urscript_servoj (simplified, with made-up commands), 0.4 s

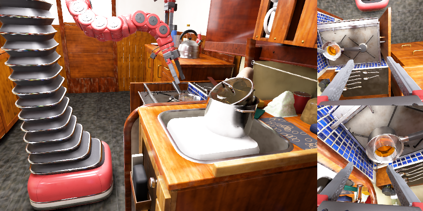R joints 1 5 20 25 23 -30 39, 595 -371 889, 38 -28 -88, 60 80 0, 80. L joints 23 33 -33 2 7 -34 43, 610 -72 1102, 0 0 -100, 0 100 0, 80. Torso joints 819. Camera 249 -1230 1131, 25 89 -39, 97 -25 5
right: servoj([0.0209, 0.0795, 0.3444, 0.4313, 0.3986, -0.5154, 0.6761])
right: rq_move(0)
left: servoj([0.4080, 0.5697, -0.5687, 0.0378, 0.1269, -0.5930, 0.7524])
left: rq_move(0)
set_torso([0.819])

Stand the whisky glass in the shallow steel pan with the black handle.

halt
